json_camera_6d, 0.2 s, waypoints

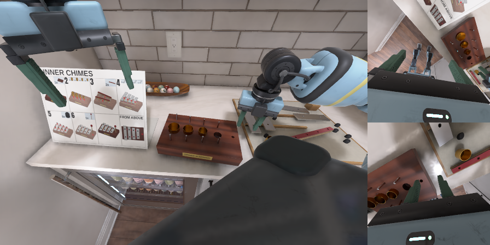R 233 8 449, 0 71 71, 93 27 -26, 44. L -167 -63 236, 0 71 71, 86 -36 36, 110. Base. Camera 440, 0 -71 -71
{"right": {"position": [0.233, 0.008, 0.449], "rotation": [0.374, -0.655, 0.656, 0.927, 0.268, -0.262], "gripper": 0.044}, "left": {"position": [-0.167, -0.063, 0.236], "rotation": [-0.510, -0.607, 0.609, 0.860, -0.361, 0.360], "gripper": 0.110}, "base": [0.000, 0.000, 0.000]}

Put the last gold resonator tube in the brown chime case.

{"right": {"position": [0.295, 0.018, 0.448], "rotation": [0.250, -0.684, 0.685, 0.968, 0.180, -0.174], "gripper": 0.044}, "left": {"position": [-0.167, -0.063, 0.236], "rotation": [-0.510, -0.608, 0.609, 0.860, -0.361, 0.360], "gripper": 0.110}, "base": [0.000, 0.000, 0.000]}
